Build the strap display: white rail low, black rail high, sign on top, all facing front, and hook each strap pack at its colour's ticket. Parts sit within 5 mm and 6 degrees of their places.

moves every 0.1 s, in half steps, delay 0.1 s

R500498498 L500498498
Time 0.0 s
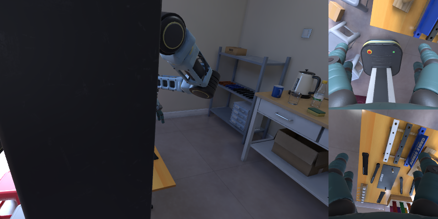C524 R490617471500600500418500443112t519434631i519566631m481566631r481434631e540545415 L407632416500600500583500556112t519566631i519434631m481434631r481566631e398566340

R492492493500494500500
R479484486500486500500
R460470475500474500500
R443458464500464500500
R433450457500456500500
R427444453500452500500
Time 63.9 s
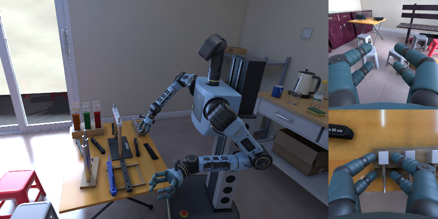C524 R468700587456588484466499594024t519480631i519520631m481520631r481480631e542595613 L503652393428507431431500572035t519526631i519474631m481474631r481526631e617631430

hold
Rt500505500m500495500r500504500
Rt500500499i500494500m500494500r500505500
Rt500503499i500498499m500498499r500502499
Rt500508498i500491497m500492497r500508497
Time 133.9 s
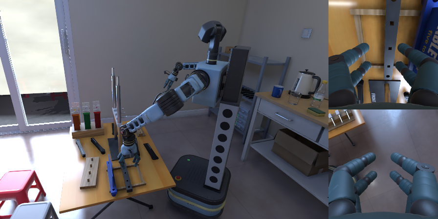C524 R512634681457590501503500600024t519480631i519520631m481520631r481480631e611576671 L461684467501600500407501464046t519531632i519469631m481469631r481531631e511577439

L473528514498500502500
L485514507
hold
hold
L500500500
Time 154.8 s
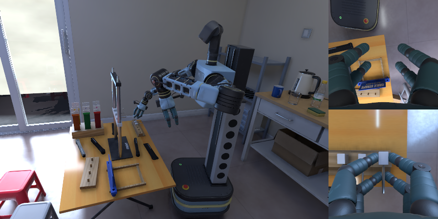C524 R449688636456588483463499593011t519487630i519514631m481506628r481494628e537598656 L516606459530595506520500402046t519531631i519469631m481469631r481531631e565559415

R490372445t500513494i500479490m500488493r500512493
R489368435498500498500t500516493i500475487m500484491r500516491
R487368427t500517492i500473485m500481489r500518489
R488370423t500519490i500470482m500479486r500521486
R488370421
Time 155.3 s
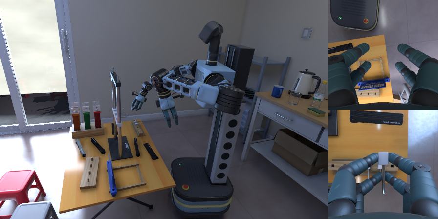C524 R446664624456588483464500593010t519487630i519513630m481505628r481495628e538590660 L516606459530595506520500402046t519531631i519469631m481469631r481531631e565559415

R490370421t500519491
R490368421t500519491i500469482m500478486r500522486
R492368421t500520490i500468480m500478485r500523485
R494368421e463486485
R498368422e457486481
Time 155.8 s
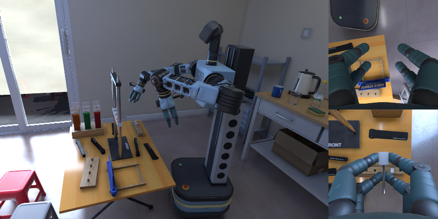C524 R444640610456588483463500593009t519488630i519513630m481505627r481495627e533586659 L516606459530595506520500402046t519531631i519469631m481469631r481531631e565559415

R500368422e452484476
R502368424
R504368424
R503368426
R506368424500500500500
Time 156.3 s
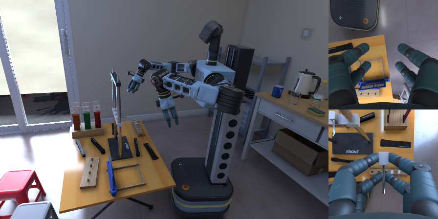C524 R444615595456588483463500593009t519488630i519513630m481505627r481495627e524583654 L516606459530595506520500402046t519531631i519469631m481469631r481531631e565559415

R504368422
R502372420
R496374415500502500500
R491380409t500514494i500475487m500485491r500515491
R483386404500502502500t500508498i500484493m500493497r500507497
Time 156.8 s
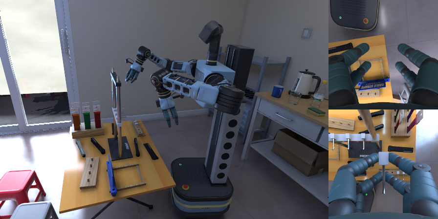C524 R444593581456588483464500593009t519488630i519513630m481505627r481495627e513579645 L516606459530595506520500402046t519531631i519469631m481469631r481531631e565559415

R473394398i500485493m500494497r500506497
R467402397
R467418405500502502500t500511495i500482491m500491495r500509495
R472434420t500513495i500480491m500488494r500512494
R482458447t500514493i500478489m500486492r500514492
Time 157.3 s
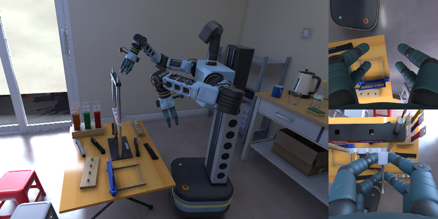C524 R438573561456588484465500594010t519487631i519513630m481506628r481494628e499566623 L516607459530595506520500402046t519531631i519469631m481469631r481531631e565559415

Rt500516493i500476487m500484491r500516491
R497490492t500517492i500474486m500482490r500518490
Rt500511495i500481491m500490495r500510495
R500498502500500502500t500507498i500487495m500496498r500504498
hold
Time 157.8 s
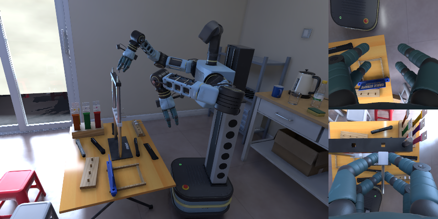C524 R436570557456588484465500594010t519487630i519513630m481506628r481494628e498564619 L516606459530595506520500402046t519531631i519469631m481469631r481531631e565559415

R500500500r500505498
R488500497502498500500t500508497
R475502492504496500500
R461504489504494500500
R457506487506494500500
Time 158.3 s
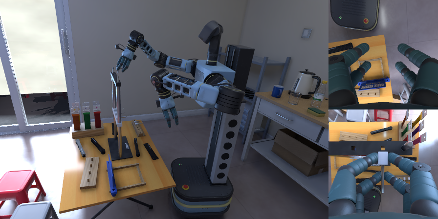C524 R434571557456588484464499593011t519486631i519513630m481506628r481494628e497563617 L516606459530595506520500402046t519531631i519469631m481469631r481531631e565559415

R469504492t500510496i500485493m500493496r500507496
R482502495t500511495i500482492m500490495r500510495
R494502498t500513494i500480490m500488493r500512493
R500506502t500507497i500487495m500496498r500504498
R502512502m500495498r500505498
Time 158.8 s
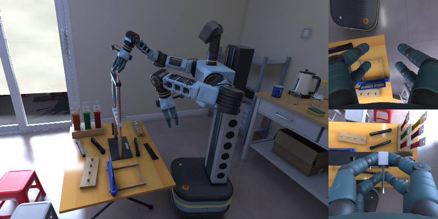C524 R429571555456589485462497592010t519487630i519513630m481506628r481494628e496562613 L516607459530595506520500402046t519531631i519469631m481469631r481531631e565559415

R502516502t500508497i500486494
R502512502t500509497m500494497r500506497
Rm500493497r500507497
hold
hold
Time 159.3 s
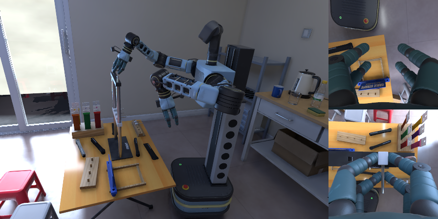C524 R429574555456589485462497593011t519486630i519513630m481506628r481494628e496563613 L516607459530595506520500402046t519531631i519469631m481469631r481531631e565559415

R502500502
hold
hold
Rm500494497r500506497
R504500504
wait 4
R502506502
R502514502
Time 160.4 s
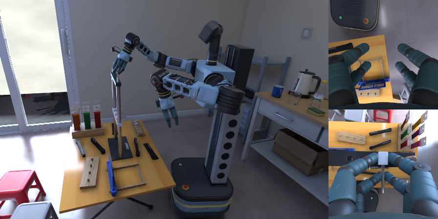C524 R429574555456589485462497593011t519486631i519513630m481506628r481494628e496563614 L516607459530595506520500402046t519531631i519469631m481469631r481531631e565559415

R502520502
R502520504
R502516504
hold
hold
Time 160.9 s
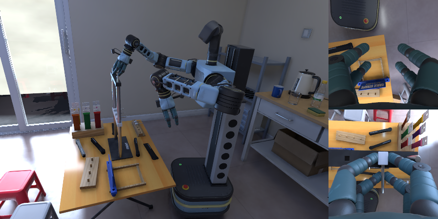C524 R429577555456588485462497592011t519486630i519513630m481506628r481494628e497565615 L516607459530595506520500402046t519531631i519469631m481469631r481531631e565559415

Rt500510496i500484493m500492496r500508496
Rt500512495i500481491m500489494r500511494
Rt500514494i500478489m500486493r500514493
Rt499516493i500474486m500483490r500517490
Rt500513494i500479489m500486492r500514492
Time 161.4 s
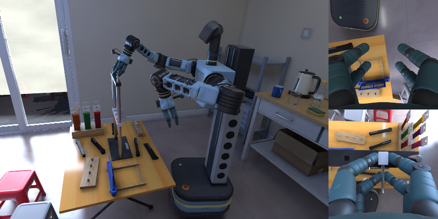C524 R429577555456588485462497592010t519487630i519513630m481506628r481494628e497565615 L517607459530595506520500402046t519531631i519469631m481469631r481531631e565559415

Rt500504499i500493498m500495498r500505498
Rt500499500i500501500m500501500r500499500
Rt500497500i500503500m500504500r500496500
Rt500495500i500504500m500505500r500495500
hold
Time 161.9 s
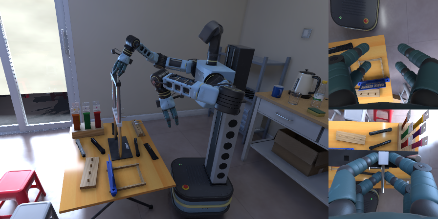C524 R429577555456588485462497592014t519485630i519516631m481508628r481492628e497565615 L517607459530595506520500402046t519531631i519469631m481469631r481531631e565559415

Ri500503500
Rt500497501i500503500
R502498500t500496501i500503500
R502480500i500503500
R502456502i500503500
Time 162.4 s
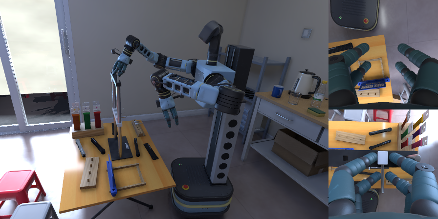C524 R429577555456588485462497593020t519482630i519518630m481511628r481489628e497565615 L516607459530595506520500402046t519531631i519469631m481469631r481531631e565559415

R504432506t499499500i500501500m500503500r500497500
R505418512t499501500m500505501r500495501
R510426527m500506502r500494502
R513448545498500502500m500506502r500494502
R515486573t500500501i500500501m500504502
